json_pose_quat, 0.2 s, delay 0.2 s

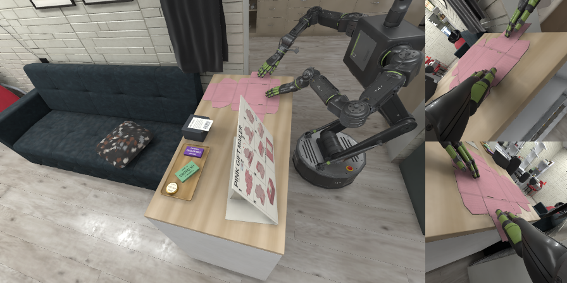R 485 -227 -17, 6 3 -100, 86 50 7, 30, tips 55 104 75, 27 144 97, 4 154 101, -17 144 99, -40 121 88. L 464 55 -16, 4 -2 -100, -86 50 -4, 30, tips 56 -104 74, 27 -144 96, 6 -155 97, -17 -145 97, -40 -123 85. Base. Camera 768 1011 761, 12 -65 -75, -99 -2 -13
{"right": {"position": [0.485, -0.227, -0.017], "rotation": [0.018, 0.500, 0.865, 0.028], "gripper": 0.030, "thumb": [0.055, 0.104, 0.075], "index": [0.027, 0.144, 0.097], "middle": [0.004, 0.154, 0.101], "ring": [-0.017, 0.144, 0.099], "little": [-0.040, 0.121, 0.088]}, "left": {"position": [0.464, 0.055, -0.016], "rotation": [0.011, -0.499, 0.866, -0.018], "gripper": 0.030, "thumb": [0.056, -0.104, 0.074], "index": [0.027, -0.144, 0.096], "middle": [0.006, -0.155, 0.097], "ring": [-0.017, -0.145, 0.097], "little": [-0.040, -0.123, 0.085]}, "base": [0.000, 0.000, 0.000]}

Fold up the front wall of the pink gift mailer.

{"right": {"position": [0.515, -0.228, 0.001], "rotation": [0.010, 0.500, 0.866, 0.018], "gripper": 0.027, "index": [0.027, 0.143, 0.098], "middle": [0.005, 0.150, 0.106], "ring": [-0.017, 0.144, 0.098], "little": [-0.040, 0.122, 0.085]}, "left": {"position": [0.515, 0.053, 0.011], "rotation": [0.008, -0.499, 0.867, -0.013], "thumb": [0.056, -0.103, 0.075], "index": [0.027, -0.143, 0.097], "middle": [0.004, -0.154, 0.102], "ring": [-0.018, -0.145, 0.097]}}
